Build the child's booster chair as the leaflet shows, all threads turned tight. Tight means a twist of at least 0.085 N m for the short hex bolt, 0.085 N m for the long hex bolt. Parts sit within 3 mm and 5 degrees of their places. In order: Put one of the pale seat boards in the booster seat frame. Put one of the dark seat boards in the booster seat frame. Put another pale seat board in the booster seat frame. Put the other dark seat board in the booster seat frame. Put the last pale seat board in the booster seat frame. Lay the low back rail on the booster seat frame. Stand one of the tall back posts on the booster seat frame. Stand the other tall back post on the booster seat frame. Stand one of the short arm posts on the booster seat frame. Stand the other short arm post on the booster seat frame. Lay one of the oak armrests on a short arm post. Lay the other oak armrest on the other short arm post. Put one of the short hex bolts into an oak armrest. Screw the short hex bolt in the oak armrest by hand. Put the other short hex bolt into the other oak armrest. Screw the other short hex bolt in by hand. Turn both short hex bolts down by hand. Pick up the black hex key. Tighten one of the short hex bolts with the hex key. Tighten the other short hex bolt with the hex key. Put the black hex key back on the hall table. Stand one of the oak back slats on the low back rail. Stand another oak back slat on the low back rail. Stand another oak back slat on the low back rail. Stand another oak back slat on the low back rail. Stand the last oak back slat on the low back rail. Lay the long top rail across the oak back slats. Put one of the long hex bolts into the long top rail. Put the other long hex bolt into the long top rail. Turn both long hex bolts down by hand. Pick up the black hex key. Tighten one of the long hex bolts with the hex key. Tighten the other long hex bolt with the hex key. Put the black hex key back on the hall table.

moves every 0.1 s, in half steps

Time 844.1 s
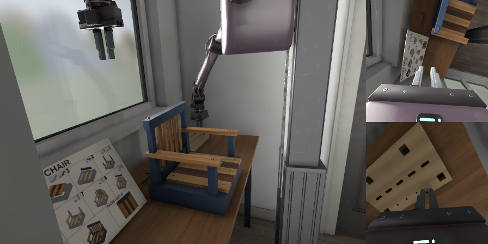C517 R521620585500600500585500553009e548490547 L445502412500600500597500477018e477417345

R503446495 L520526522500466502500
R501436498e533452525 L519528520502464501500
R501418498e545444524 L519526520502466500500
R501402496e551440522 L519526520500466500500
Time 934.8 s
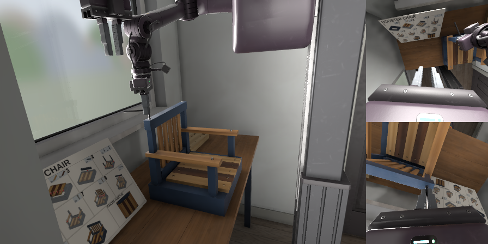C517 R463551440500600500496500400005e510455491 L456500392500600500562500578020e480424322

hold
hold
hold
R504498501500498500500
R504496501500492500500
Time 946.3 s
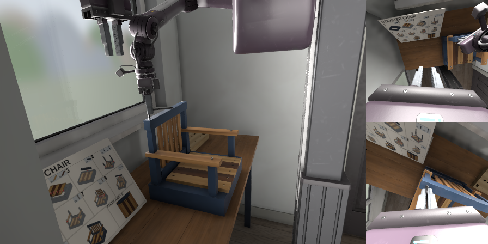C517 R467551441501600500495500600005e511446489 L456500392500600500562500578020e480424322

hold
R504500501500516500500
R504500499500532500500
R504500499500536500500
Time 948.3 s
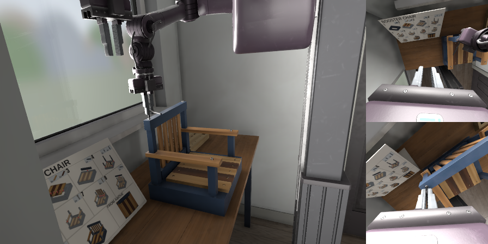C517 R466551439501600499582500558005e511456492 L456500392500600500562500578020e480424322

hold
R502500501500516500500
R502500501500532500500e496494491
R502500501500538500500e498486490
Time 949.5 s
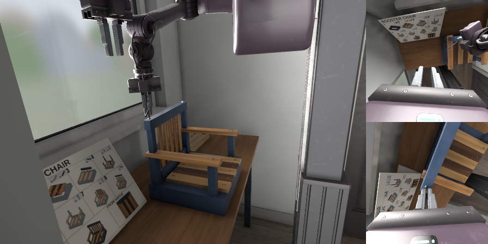C517 R465551439499600499600501503005e511454491 L456500392500600500562500578020e480425322

hold
R503500503500516498500
R502500501500532498500
R502500501500538500500
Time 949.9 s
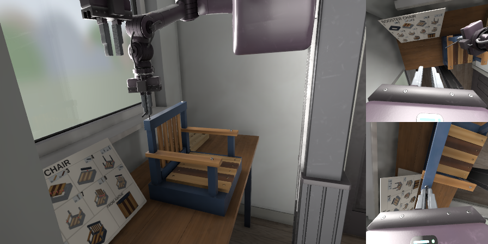C517 R465551439500600499600500491005e510455492 L456500392500600500562500578020e480424322

R502500501500538500500e497502495
R503500503500538500500e498490492
R502500501500538500500
R503500503500538500500
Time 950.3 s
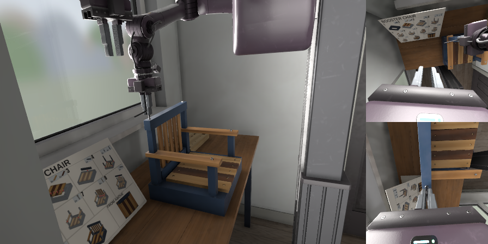C517 R464551439499600499592500460005e510454491 L456500392500600500562500578020e480425322

R503500503500536500500
R503500503500522498500
hold
R505500503500504500504
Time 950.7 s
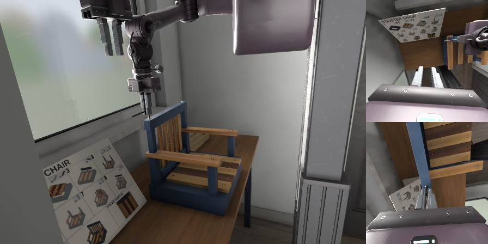C517 R464551439499600499586500449005e510456492 L456500392500600500562500578020e480425322

hold
hold
hold
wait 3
R505500503500502498510
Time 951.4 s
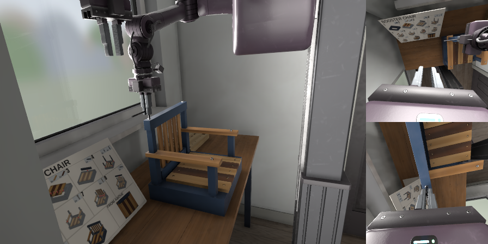C517 R464551439499600499586500448005e511456492 L456500392500600500562500578020e480425322

R505500503500502498509
R502498500500500500500
hold
R504498499500504500500
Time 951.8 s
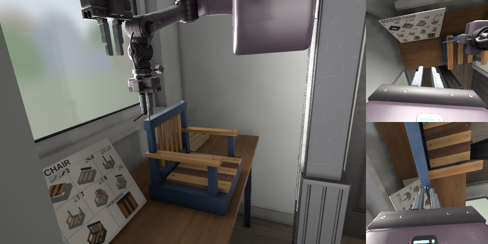C517 R464552439500600499585500448015e510456492 L456500392500600500562500578020e480425322

R501498498500510500500e496492491
R501498496500516500500e494486485
R500496494502524500500
R500498494502528500500
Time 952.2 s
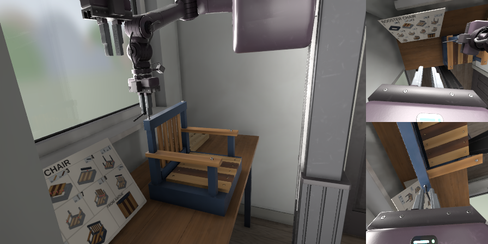C517 R464552438500600499580500440014e510455490 L456500392500600500562500578020e480424322

R498496492500528500500
R500498494500524500500e497498486
R501498496500518500500
R501496498500520500500e497490488
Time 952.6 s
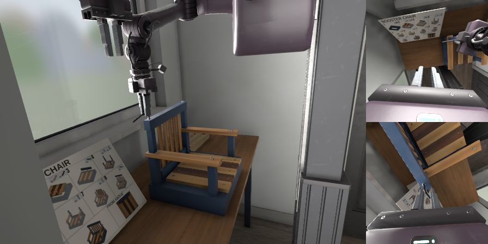C517 R463551437500600500566500424015e509455488 L456500392500600500562500578020e480425322

R500496500500528500497
R499498502500534502507
R499498502500538502500
R497498503500540500500e497500495
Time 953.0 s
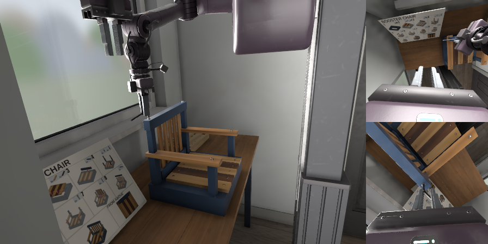C517 R462551437500600500546501411018e509455488 L457500392500600500562500578020e480424322

R497498505500540500500e498488492
R499498504500540500500
R501500504500538500500
R501500506500538500500
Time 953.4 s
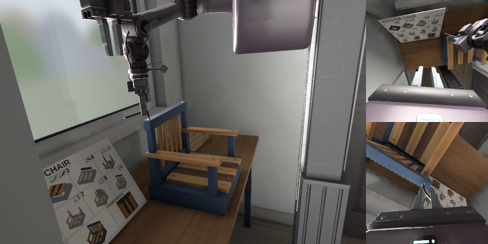C517 R461551438500600501518501402016e509455487 L456500392500600500562500578020e480424322

R501500506500538500500
R500500506500540500500
R500500508500540500500e500510500
R500500508500540500500e499506504
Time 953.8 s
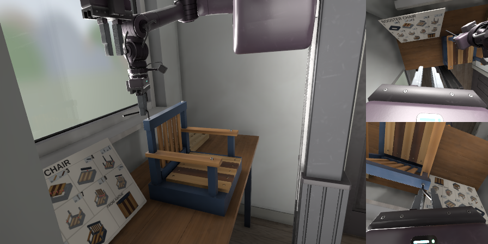C517 R461551438500600500495500400018e509457488 L457500392500600500562500578020e480424322

R501500510500542500500e500508502
R500500508500536500500
hold
hold
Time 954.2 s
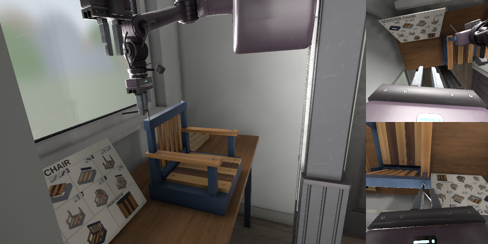C517 R461551439500600500471500404017e509458489 L456500392500600500562500578020e480424322

hold
hold
R504500499500488500510
R506500499500474500504
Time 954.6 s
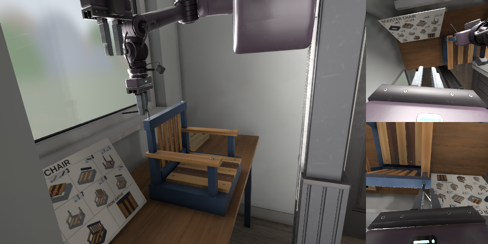C517 R461551440500600500472500404015e509458489 L456500392500600500562500578020e480424322

R506500499500470500500
R506500499500470500500
R509500502500470500500
R511498503500470500500
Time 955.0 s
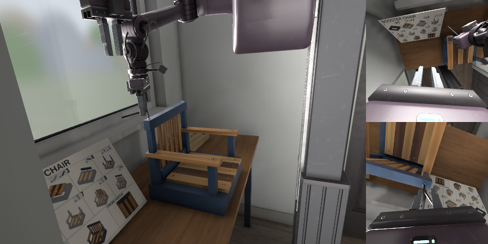C517 R461551439500600501497501400020e509456489 L456500392500600500562500578020e480424322

R511498503498470500500
R511498503498470500500
R512498505500470500500e500486500
R512498505500470500500
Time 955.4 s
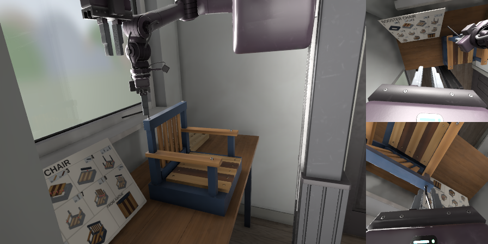C517 R463551440500600500521500402020e510454490 L456500392500600500562500578020e480424322

R509498502500482500500
hold
hold
hold
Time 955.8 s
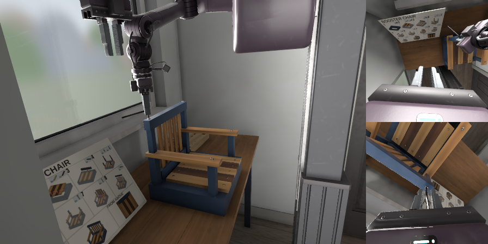C517 R464551440500600500529500404020e510453490 L456500392500600500562500578020e480424322

R502500501500500502480
hold
R504498501500500500500
hold
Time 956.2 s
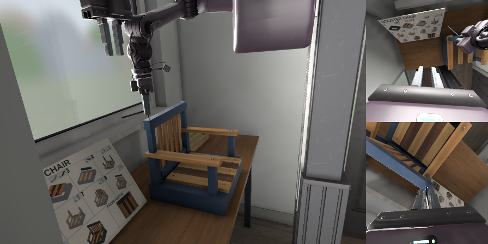C517 R464551440500600500529500404007e510453490 L456500392500600500562500578020e480424322

hold
hold
R504498501499498504500
R504498501496496509500
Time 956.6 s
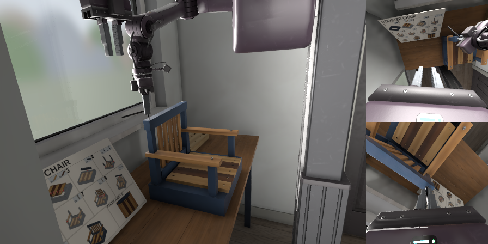C517 R464551440498600500530501405004e510453491 L456500392500600500562500578020e480424322

R504494501497498511500
R504492501498506507500
R504490501498508500500
R502490501500500500500
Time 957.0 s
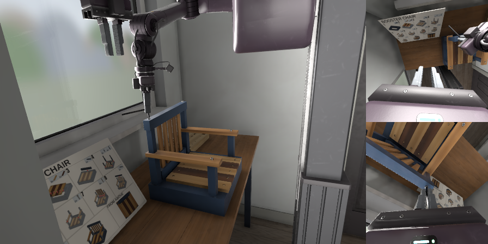C517 R464550440494600498527500404004e512453494 L456500392500600500562500578020e480424322

R502490501500496500500
R504488501
R505488503
hold
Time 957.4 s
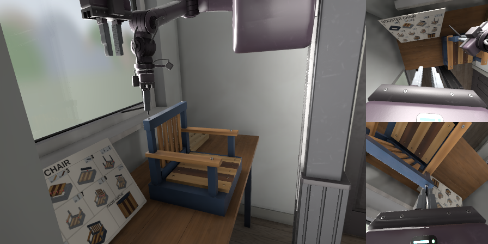C517 R464548440494600498529500404004e512451495 L456500392500600500562500578020e480424322

hold
hold
R502498500
R502498500500496500500
R502498501500488500500
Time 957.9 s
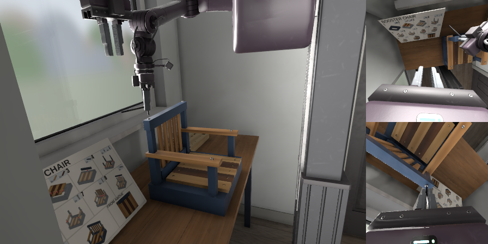C517 R464548440494600498530500405004e512451495 L456500392500600500562500578020e480424322

R504500501500478502500
R504498501500470502500
R504498501500466500500
R504498501500464500500e501484496
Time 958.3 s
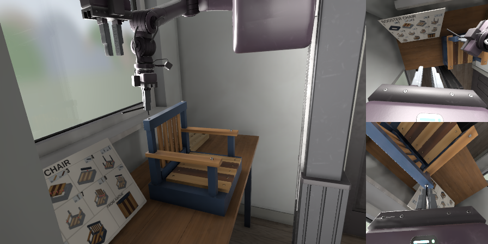C517 R464548440495600497550500413004e512450495 L456500392500600500562500578020e480424322

R504498501500462500500
R504498501500462500500
R502498501500464500500
R503498503500464500500
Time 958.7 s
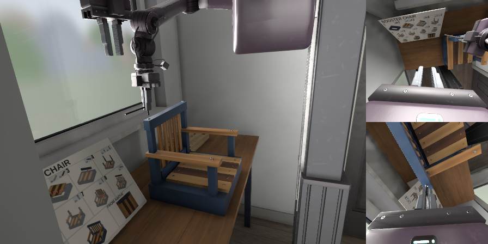C517 R464548440496600496572500431004e512447494 L456500392500600500562500578020e480424322

R504498501500462500500
R504498501500462500500
R504498501500464500500
R504498501500464500500
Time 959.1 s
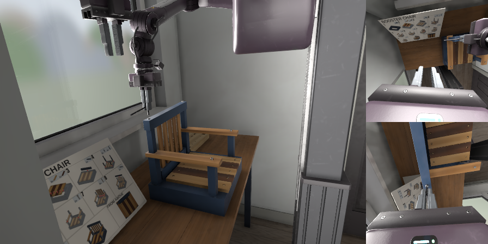C517 R464547440497600495588500452004e512445493 L456500392500600500562500578020e480424322

R504498501499462502500e499484490
R504498501498462500500
R504498501500464500500
R504498501500464500500
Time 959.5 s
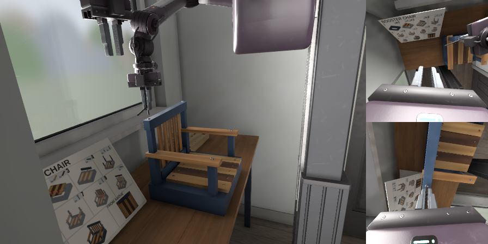C517 R465547440499600494598500479004e512442491 L456500392500600500562500578020e480424322

R502498501500462500500
R503498503500464500500
R505498503500464502500
R506498500500462502500
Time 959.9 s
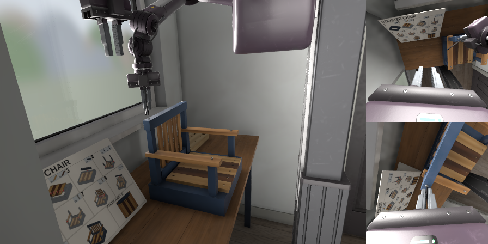C517 R465547440500600494599500511004e512440490 L456500392500600500562500578020e480424322

R506498500500462500500
R504498501500464500500
R502498501500464500500
R505498503500462500500e497488482
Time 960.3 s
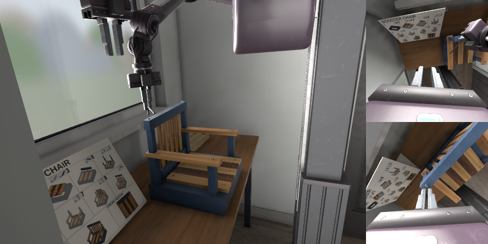C517 R465547440502600495592500539004e512438487 L456500392500600500562500578020e480424322

R505498503500462500500
R504498501498464500500
R502500501498464500500
R505498503500464500500
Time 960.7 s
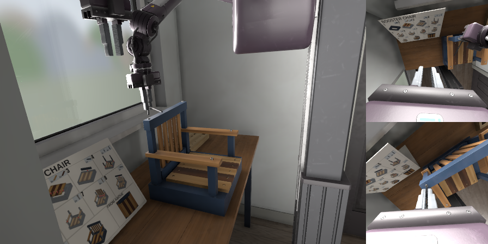C517 R465547440504600495577500564004e512435485 L456500392500600500562500578020e480424322

R505498503500462500500
R504498501500462500500e496504491
R502498501500464500500
R503498503500464500500
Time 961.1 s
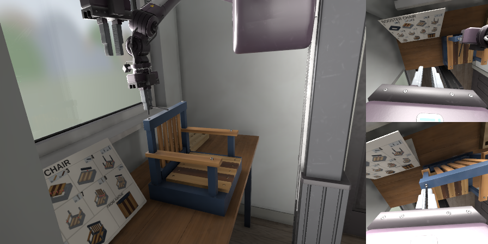C517 R465547441505600496556500583004e512434483 L456500392500600500562500578020e480424322

R504498501500462500500e497508495
R504498501500462502500
R503498503500464502500e497506497
R505498503500464500500e495510497
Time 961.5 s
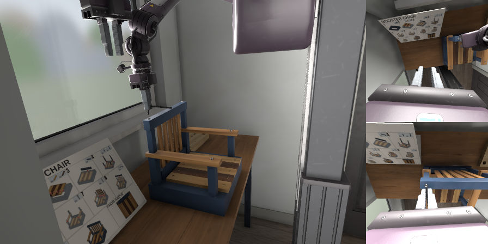C517 R465547441506600498533500595004e512434482 L456500392500600500562500578020e480424322

R505500503500464500500
R504500501500462500500e497508495
R504498501500462500500
R503498503500464500500
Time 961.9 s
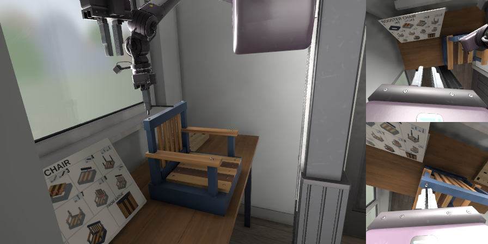C517 R466547441506600500501500600004e511435481 L456500392500600500562500578020e480424322

R503498503500464500500e497504495
R504498501500462500500e496512501
R504498501500462500500
R503498503500464500500e497506497
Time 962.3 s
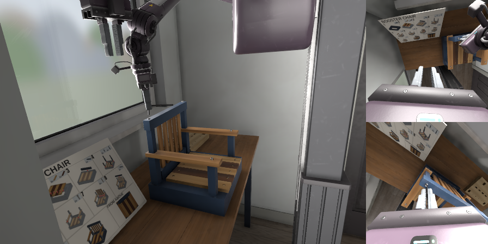C517 R466547441506600502472500596004e511435481 L456500392500600500562500578020e480424322

R503498503500464500500
R503498503500462500500
R502498501500462500500e499502496
R504498501500464500500e497512503
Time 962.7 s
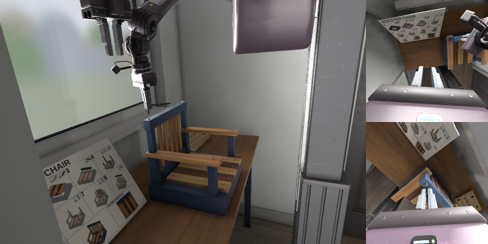C517 R465547441505600503446500584004e511435480 L456500392500600500562500578020e480424322

R505498503500464500500
R502498501500462500500
R502498501500462500500e498508500
R504498501500464500500
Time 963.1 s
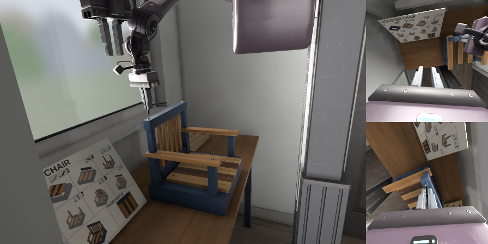C517 R465547442505600505426500567004e511436480 L456500392500600500562500578020e480424322

R505498503500464500500
R503498503500462500500
R504500501500464500500e498506500
R502498501500464500500
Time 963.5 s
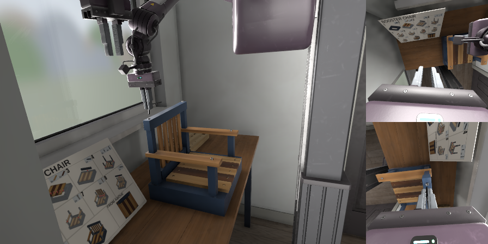C517 R466547442503600506409500541004e511435480 L456500392500600500562500578020e480424322

R502498501500470500500
R502498501500478500500
R502498501498486500500
hold
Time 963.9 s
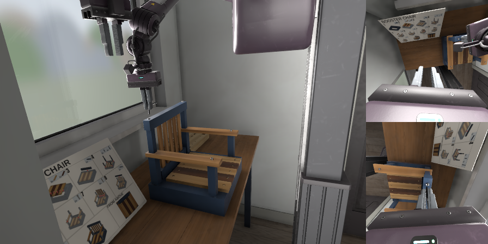C517 R465547442502600506403501523004e511434479 L456500392500600500562500578020e480424322

hold
hold
hold
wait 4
R504502501504500499504e493516496
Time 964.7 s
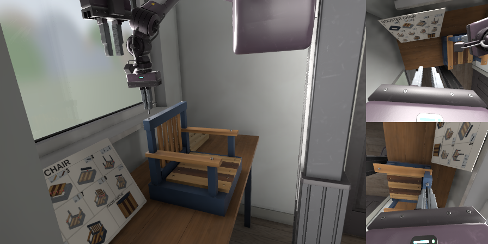C517 R465547442502600506403501523004e511434479 L456500392500600500562500578020e480424322

R504504499506502500500e490522492
R501506498506502500500e491520488
R501504498506502499500e493518487
R501504498504502499500e493518487
